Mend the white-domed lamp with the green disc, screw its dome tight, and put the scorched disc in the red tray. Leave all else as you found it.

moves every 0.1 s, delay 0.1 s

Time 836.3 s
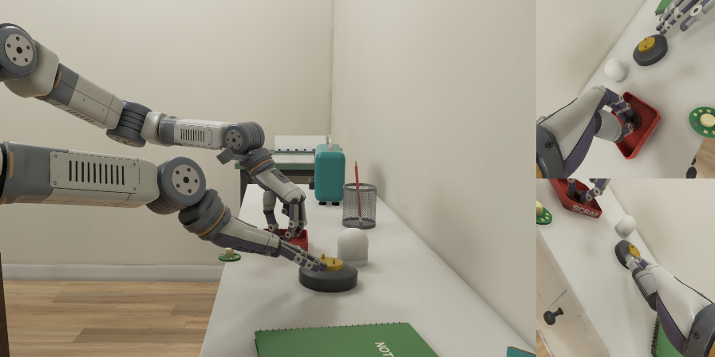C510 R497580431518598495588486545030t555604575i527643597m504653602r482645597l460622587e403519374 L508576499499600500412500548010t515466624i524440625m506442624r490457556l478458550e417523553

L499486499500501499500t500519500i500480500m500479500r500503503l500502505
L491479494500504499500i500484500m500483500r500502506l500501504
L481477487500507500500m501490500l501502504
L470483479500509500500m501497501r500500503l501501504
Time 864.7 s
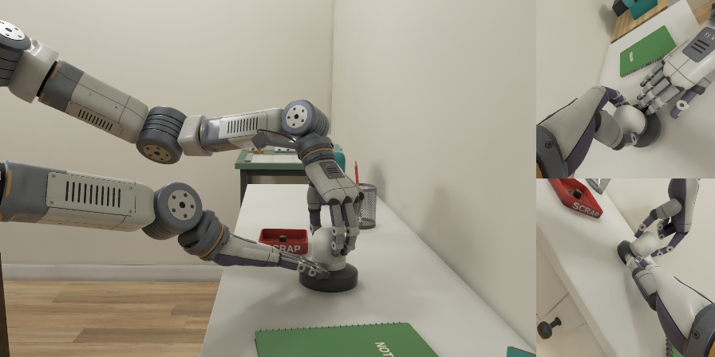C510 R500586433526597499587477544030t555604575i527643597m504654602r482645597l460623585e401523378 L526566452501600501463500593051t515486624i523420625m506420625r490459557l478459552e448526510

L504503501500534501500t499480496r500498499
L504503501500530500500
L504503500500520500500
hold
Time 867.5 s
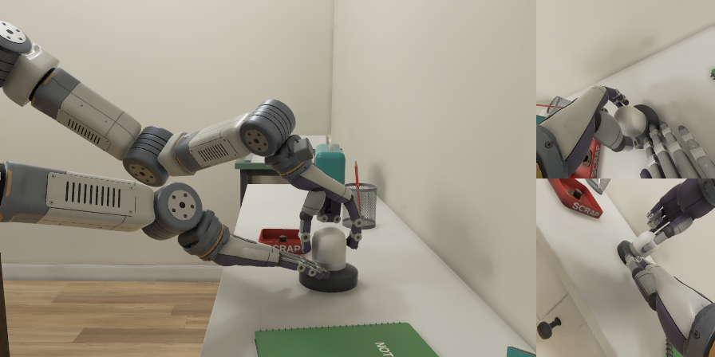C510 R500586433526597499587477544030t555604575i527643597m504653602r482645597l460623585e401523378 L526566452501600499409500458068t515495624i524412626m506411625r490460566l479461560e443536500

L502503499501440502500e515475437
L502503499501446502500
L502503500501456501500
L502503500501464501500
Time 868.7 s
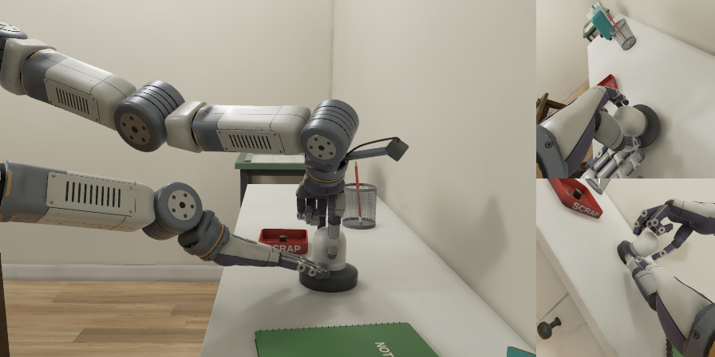C510 R500586433526597500587477544029t555604575i527643597m504653602r482645597l460623585e401523378 L526566452500600500498500400068t515495624i524412626m506412625r490460566l479461560e452514463

L503503500500506500500t500488500i500511500m500512500
L503503500500510500500t500497500i499500500m500500499l500500499
L503504500500522500500t500486498i499504499m500504498r500500498l500500498
Ri501488512 L503504500500534501500t501476496i499509498m500509497r500500497l500500497
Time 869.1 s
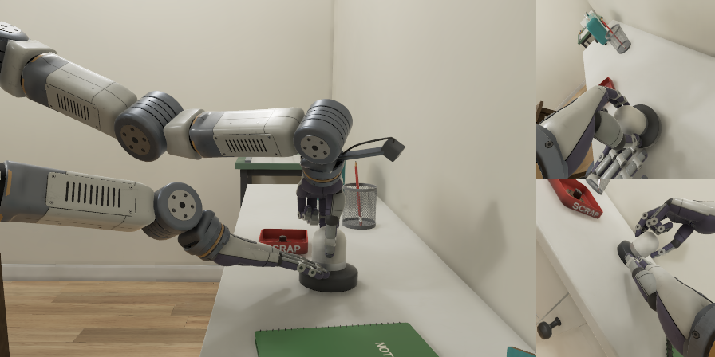C510 R500586433526597500587477544029t555604575i527643597m504653602r482645597l460623585e401523378 L526566452500600500487500401054t515488625i524419626m506419625r490460566l479461560e451519466

L503504501500544501500t501475495i499511498m500511497
L503503501500550500500t502474495i499514498m500515497r500500497l501500497e489530555
L503503501500555500500t502474495r500500497
L503503501500556500500l501499498
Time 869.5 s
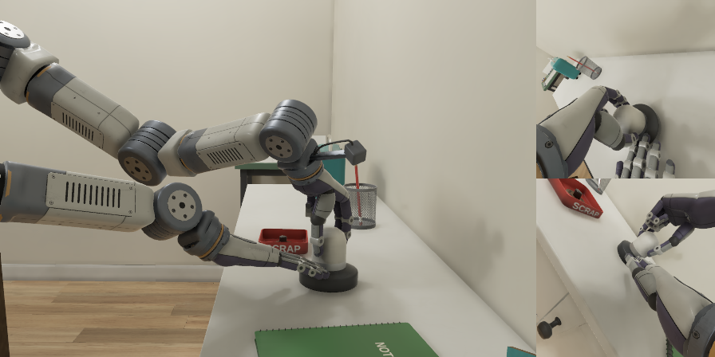C510 R500586433526597500587477544030t555604575i527644597m504654602r482645597l460623585e401523378 L526566452500600501433501426051t515486624i524420625m506420625r490460562l479461556e447532482

Ri500488512 L503503501500557501500r500500497l500500498
Ri500488511 L503503501499556501500
L503503501499556500500r500499497l500500498e493493547
L503503500499557500500
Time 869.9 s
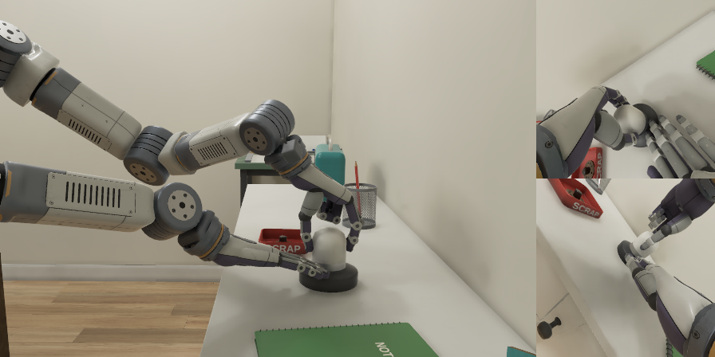C510 R500586433526597500587477544030t555604575i527644597m504653602r482645597l460623585e401523378 L526566452500600501401500483051t516486624i524420625m506420625r491460559l479461554e443536503

L503503500499556500500
L503503500499554501500t501474495r499499498l500499499
L503503501499549501500e508484508
L503503501499537500500
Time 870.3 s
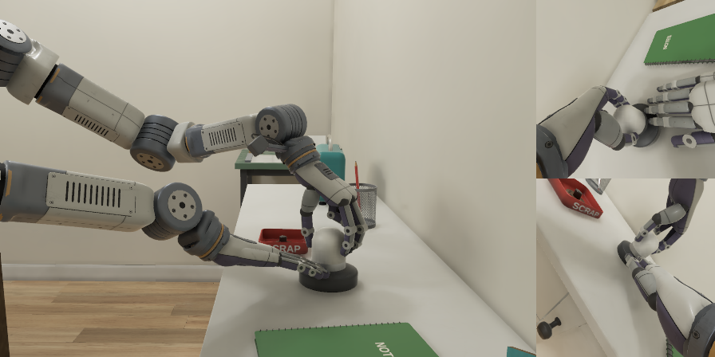C510 R500586433526597500587477544030t555604575i527643597m504653602r482645597l460623585e401523378 L526566452500600502421499562051t515486624i524420625m506420625r490459557l479460552e443531515

L503503500498526500500r500498499l500499499
Rm506481516 L503503500499521501500
Ri501488512 L503503500499520501500
L503503500500520501500
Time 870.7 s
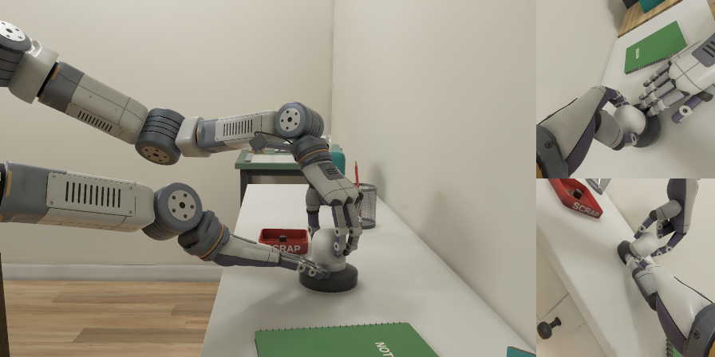C510 R500586433526597499587477544029t555604575i527643597m504653602r482645597l460623585e401523378 L526566452501600500449500586051t515486624i524420625m506420625r490457556l478459551e446527514

L503503500500520501500
Rm506482516 L503503500500520501500
L503503500500520501500
L502503500500520500500t498473494m500513497
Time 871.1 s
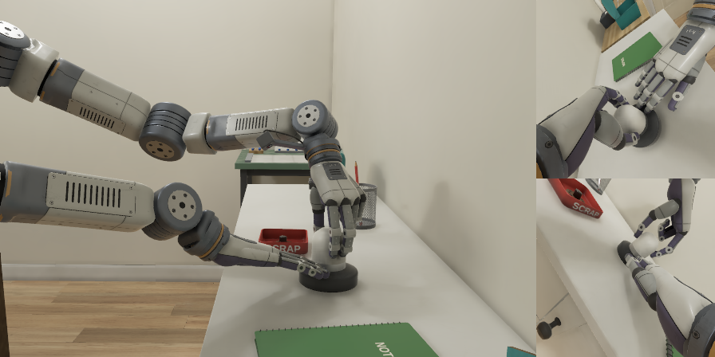C510 R500586433526597500587477544029t555604575i527644597m504653602r482645597l460623585e401523378 L526566452501600500473500596051t518486624i523420625m506421625r490457556l478459551e449524509

L502503500500519500500
L502503501500515500500
L502503501500510501500
L502503500500508501500t495474494
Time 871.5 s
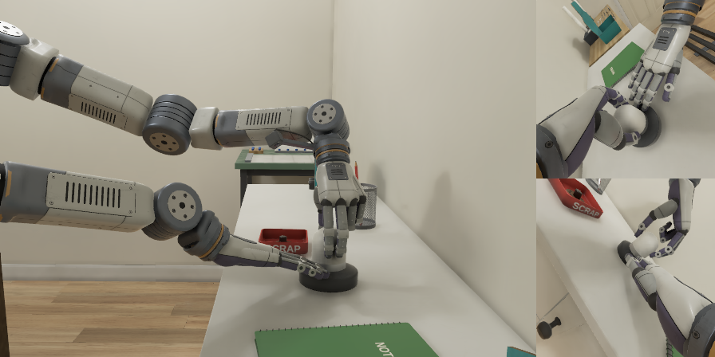C510 R500586433526597500587477544030t555604575i527644597m504653602r482645597l460623585e401523378 L526566452501600500495500600050t519486624i523420625m505421625r490457556l478459551e452520502

L502503500500507501500
R502502500500500500500i500487512 L503503500500500500500t492474494i500514498
Rm506482517
R501504500i500489509m505485513 L502502501500498500500t490474494m502512497
